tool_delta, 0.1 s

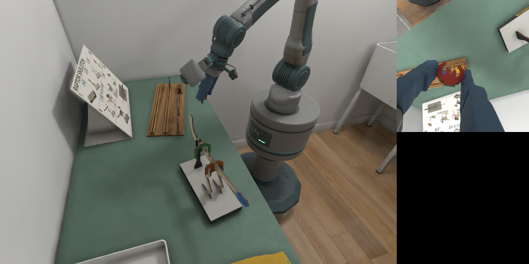R 11 452 709, -33 94 3, -45 -13 -88, 46. Camera 649, 0 66 75, 100 0 0

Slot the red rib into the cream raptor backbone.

R535540485505499515497
